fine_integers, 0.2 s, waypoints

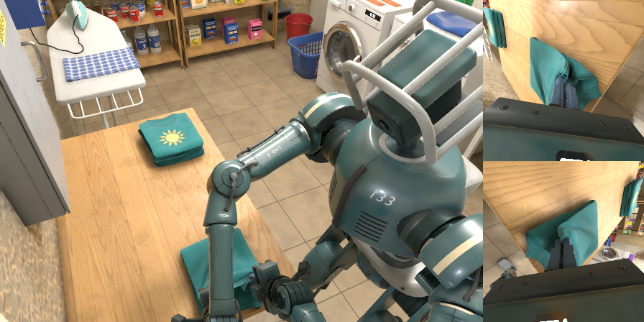R 445 -57 56, -11 -70 -71, -1 -71 70, 3. L 324 -61 56, 9 -70 -70, -1 71 -71, 3. Base. Camera 553 381 928, -30 -67 -68, -91 40 0
44465,-5709,5584,23593,-649,-1257,349,32364,-6079,5610,-725,28270,-11730,325,0,0,0

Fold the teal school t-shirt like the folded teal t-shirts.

44443,-5260,5282,23569,-641,-1250,169,32344,-5631,5409,-721,28261,-11762,46,1,9,0
